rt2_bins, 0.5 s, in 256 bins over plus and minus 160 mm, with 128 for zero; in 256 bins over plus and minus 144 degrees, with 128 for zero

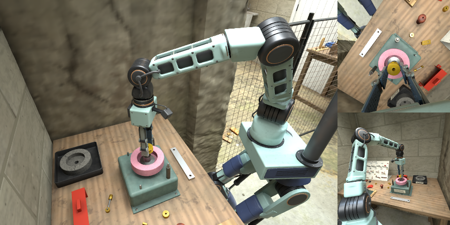R 530 116 1009, 0 1 -100, 24 97 1, 39. Base. Camera 474 648 1527, -3 -82 -58, -100 4 0

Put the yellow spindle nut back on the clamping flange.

0 129 128 118 128 128 128 203 128 128 128
